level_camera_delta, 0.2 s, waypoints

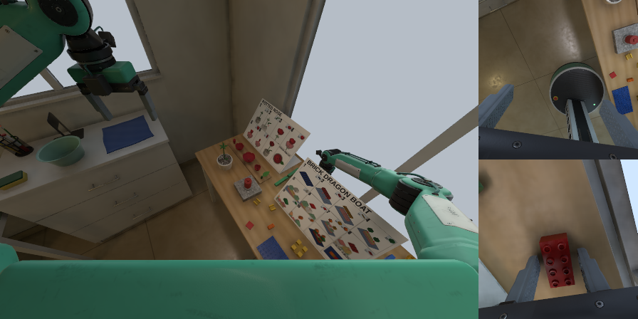R 460 808 514, 0 100 -1, 95 0 31, 48. L -286 248 357, 0 100 0, 100 0 0, 110. Base. Camera 826, 0 77 64, 100 0 0

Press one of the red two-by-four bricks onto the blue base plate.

R500500500501500500460 L500500500500500500500 B500500500
